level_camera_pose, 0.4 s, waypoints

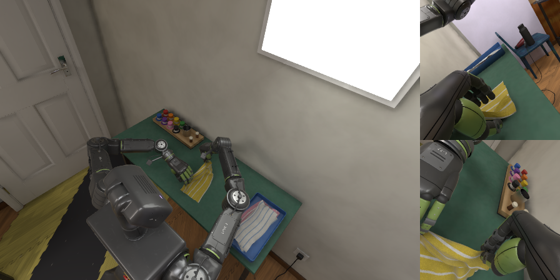R 22 975 787, 3 100 -3, -65 4 76, 0, tips 15 35 123, 21 46 124, 5 45 125, -13 47 122, -28 49 109. L -92 1033 681, 31 91 -26, -69 41 59, 35, tips 15 -22 125, 21 -72 126, 4 -72 125, -13 -73 121, -27 -75 109. Base. Camera 1076, 3 72 69, 100 -5 0
R505744447503600497435504576000t500500500i500500500m500500500r500500500l500500500 L477758420531591474431541559035t500500500i500500500m500500500r500500500l500500500 B500500500

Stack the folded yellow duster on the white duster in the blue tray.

Rt503519493i499489495m500495497l501500500 L480761423531591474430541559035i500499500l500499500
